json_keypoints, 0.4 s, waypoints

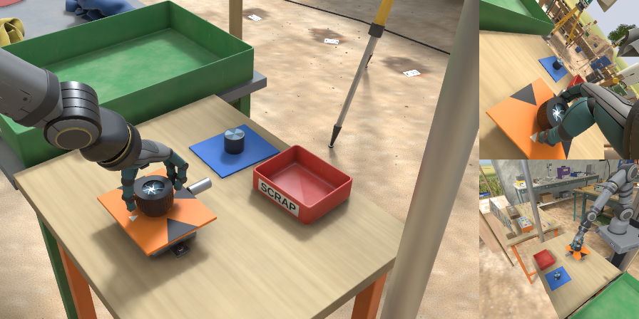R 464 94 74, -1 0 -100, 94 34 -1, 64, tips 13 1 104, 18 78 105, 3 78 106. Base. Camera 332 -520 616, 32 72 -61, 92 -40 1
{"arm": {"points": [464.7, 94.2, 193.9, 424.4, 79.6, 74.2, 503.6, 108.2, 73.6], "thumb": [12.7, 0.9, 104.3], "index": [17.5, 77.5, 105.3], "middle": [3.2, 77.9, 105.6]}, "base": [0.0, 0.0, 0.000]}

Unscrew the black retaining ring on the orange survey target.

{"arm": {"points": [465.5, 95.2, 196.1, 423.1, 101.4, 76.2, 506.9, 88.8, 75.9], "thumb": [12.8, 0.5, 104.3], "index": [17.5, 78.2, 105.3], "middle": [3.5, 78.4, 105.5]}, "base": [-0.1, 0.1, 0.000]}
